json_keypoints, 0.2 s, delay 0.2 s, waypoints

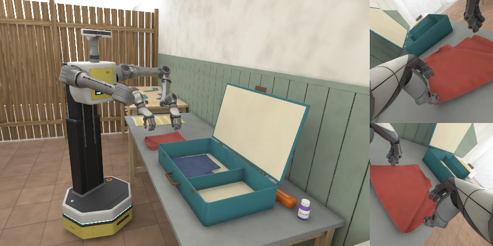R 437 123 116, 3 -1 -100, 98 -20 3, 51, tips 13 17 134, 24 85 135, 6 85 135, -11 85 132. L 533 313 90, 4 -3 -100, -82 57 -4, 51, tips 13 -17 134, 25 -85 135, 6 -84 135, -11 -86 131. Base. Camera 1450 -1189 685, -46 84 -30, 87 49 5
{"right": {"points": [434.2, 123.9, 236.3, 402.4, 129.8, 115.3, 472.4, 115.8, 117.3], "thumb": [13.1, 17.0, 133.8], "index": [24.5, 84.6, 135.0], "middle": [6.4, 84.6, 135.2], "ring": [-11.2, 85.2, 131.6]}, "left": {"points": [529.2, 316.0, 209.6, 504.2, 333.2, 88.1, 562.7, 292.5, 91.3], "thumb": [13.1, -17.0, 133.9], "index": [24.7, -84.7, 135.3], "middle": [6.5, -84.4, 135.4], "ring": [-11.1, -85.5, 131.3]}, "base": [0.0, 0.0, 0.000]}

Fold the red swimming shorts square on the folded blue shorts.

{"right": {"points": [411.2, 168.2, 196.2, 384.0, 173.5, 74.0, 453.9, 158.3, 78.9], "thumb": [12.8, 17.0, 134.0], "index": [24.5, 84.3, 135.0], "middle": [6.5, 84.8, 135.2], "ring": [-11.3, 86.0, 131.5]}, "left": {"points": [518.3, 332.5, 192.4, 495.7, 347.7, 70.2, 554.3, 306.9, 75.2], "thumb": [12.9, -16.8, 133.9], "index": [24.8, -84.1, 135.4], "middle": [6.5, -85.0, 135.4], "ring": [-11.1, -85.8, 131.2]}, "base": [0.2, 0.1, 0.000]}
